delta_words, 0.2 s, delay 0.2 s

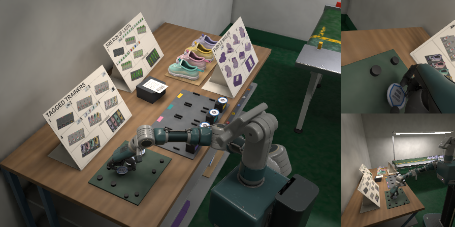R -201 1269 1117, 0 100 0, -100 0 5, 26, tips 16 18 107, 16 76 108, 6 43 72, -9 40 64, -21 39 58. Base. Camera 2115, 0 65 76, 100 0 0

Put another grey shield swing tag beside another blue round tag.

R right 16 up 39 away 10 cw 3 close 1t500500500i500500500m500500501r500500501l500500501 B500500500
